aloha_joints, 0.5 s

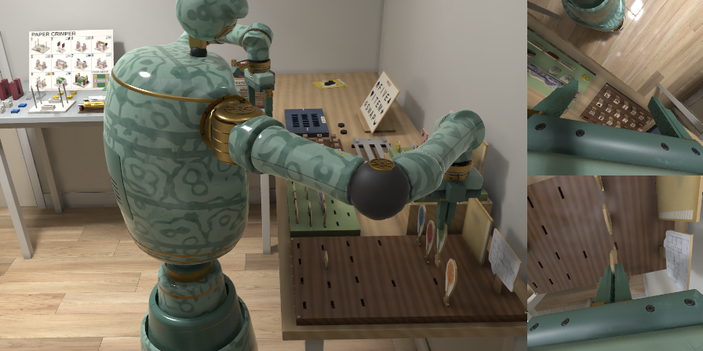R joints 95 74 -87 103 -126 110 -72, 454 -421 155, 0 0 -100, 91 -42 0, 3. L joints 113 61 -90 141 -113 113 -137, 319 222 221, 0 0 -100, 0 100 0, 110. Torso joints 308. Base. Camera -249 -1078 748, 36 81 -47, 91 -42 -2
[1.967, 1.065, -1.578, 2.463, -1.973, 1.966, -2.383, 1.00, 1.656, 1.292, -1.511, 1.791, -2.205, 1.912, -1.255, 0.02, 0.308, 0.000, 0.000, 0.000]

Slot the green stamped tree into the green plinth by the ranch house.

[1.966, 1.065, -1.578, 2.463, -1.973, 1.966, -2.383, 1.00, 1.655, 1.142, -1.459, 2.006, -2.231, 2.000, -0.937, 0.00, 0.308, 0.000, 0.000, 0.000]
